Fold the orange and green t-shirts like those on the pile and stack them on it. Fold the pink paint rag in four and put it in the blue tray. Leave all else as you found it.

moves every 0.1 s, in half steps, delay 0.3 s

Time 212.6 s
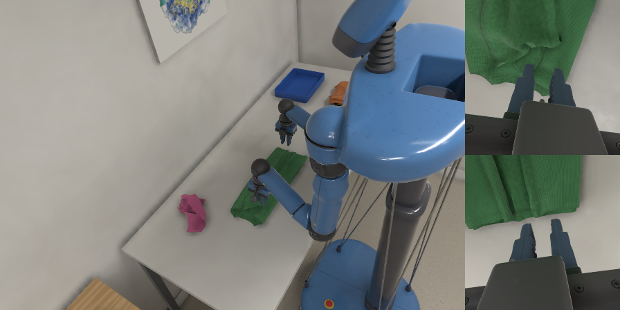C544 R519814580494600503415494552022e581776528 L477812487488599508584514448022e535778428

L494498500500500502500
hold
hold
hold
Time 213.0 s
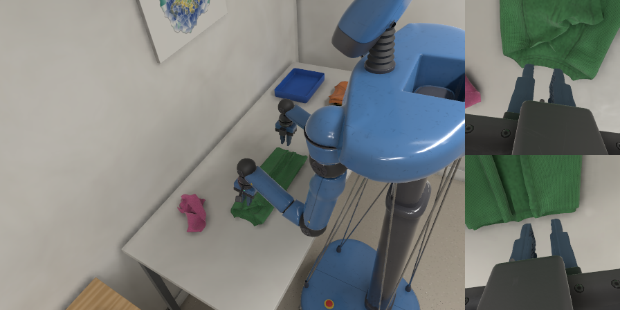C544 R519814580494600503415494552022e581776528 L467807486486599509584517449022e531778430

hold
B500494500
B500484500
L504498502 B500472500
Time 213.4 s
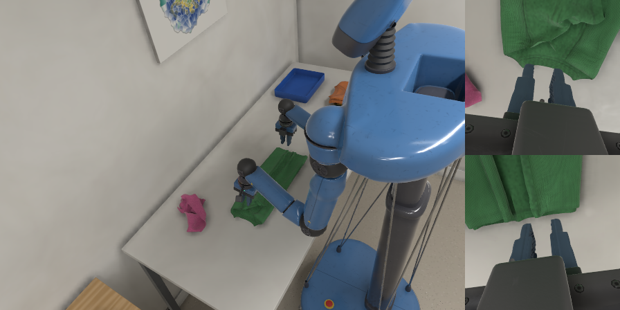C544 R519814580494600503415494552022e581776528 L467808486485598509584517449022e531778430

R506502506 B500462500
B500453500
B500448500
B500447500
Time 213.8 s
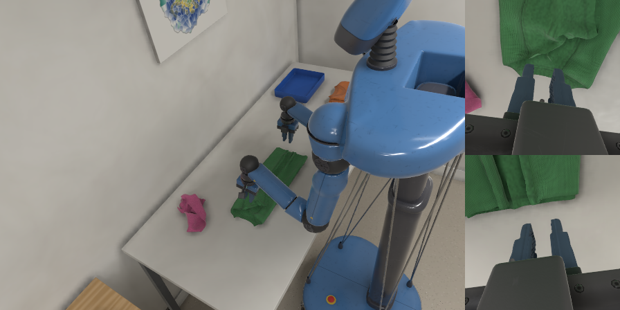C544 R525814588495600504415493552022e587776537 L472808494486598510584517449022e537778439

B500448500
B500452500
B500458501
B500466500
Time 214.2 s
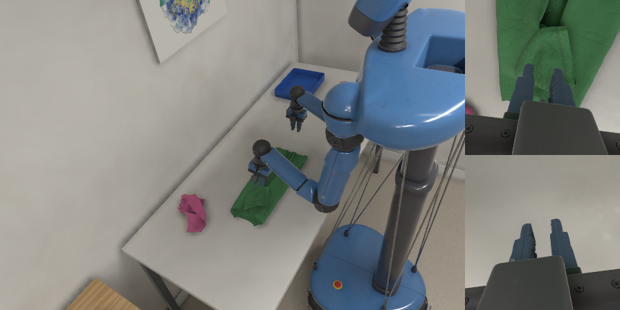C544 R538814609494600503415494552022e599776557 L486807515485598509584517449022e550778459

B500475500
B500486500
hold
hold
